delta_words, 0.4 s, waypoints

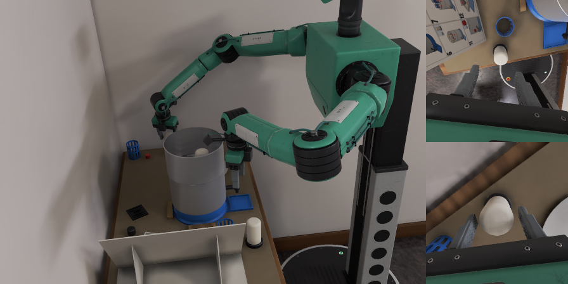R -273 1048 1838, 8 98 19, 94 -1 -34, 68. L 27 842 1190, 0 100 0, 29 0 96, 58. Base. Camera 1150, -3 51 86, 100 6 0

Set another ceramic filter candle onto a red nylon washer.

R right 1 down 1 ccw 1 close 40 L right 1
